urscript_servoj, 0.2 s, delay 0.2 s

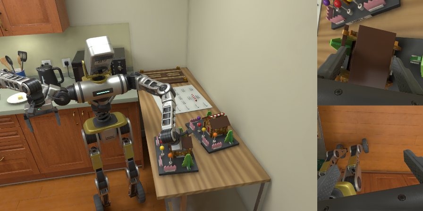R joints 8 121 17 123 -51 93 -144, 288 -319 302, 0 0 -100, 0 -100 0, 110. L joints 97 19 -120 53 -89 114 89, 503 311 129, -41 61 -68, 73 -23 -65, 78. Torso joints 472. Base. Camera 1316 -168 914, -79 34 -51, 41 91 -3
servoj([0.1444, 2.1103, 0.2895, 2.1398, -0.8842, 1.6171, -2.5148]) # right
rq_move(0) # right
servoj([1.6954, 0.3277, -2.1008, 0.9236, -1.5452, 1.9978, 1.5607]) # left
rq_move(75) # left
set_torso([0.472])
set_base([0.000, 0.000, 0.0000])

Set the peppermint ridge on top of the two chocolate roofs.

servoj([0.1419, 2.1132, 0.2921, 2.1388, -0.8822, 1.6163, -2.5146]) # right
servoj([1.8320, 0.3928, -2.1339, 1.0210, -1.4757, 1.9993, 1.6357]) # left
